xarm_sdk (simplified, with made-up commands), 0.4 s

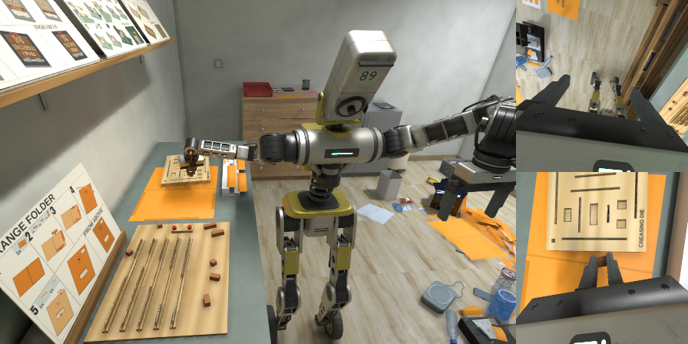R -338 -558 931, -47 -14 -87, -29 96 0, 17. L 464 155 1226, 0 0 -100, 0 -100 0, 110. Base. Camera 911 -387 1603, -87 12 -48, 12 99 2
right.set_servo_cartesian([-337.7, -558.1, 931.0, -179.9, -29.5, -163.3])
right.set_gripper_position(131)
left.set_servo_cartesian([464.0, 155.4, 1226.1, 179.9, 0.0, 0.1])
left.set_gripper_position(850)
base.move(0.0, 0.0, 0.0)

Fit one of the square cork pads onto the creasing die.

right.set_servo_cartesian([-423.7, -529.8, 913.2, -180.2, -29.8, -175.4])
right.set_gripper_position(0)
left.set_servo_cartesian([464.0, 155.4, 1226.1, 180.0, 0.0, 0.1])
base.move(0.2, 0.0, 0.0)
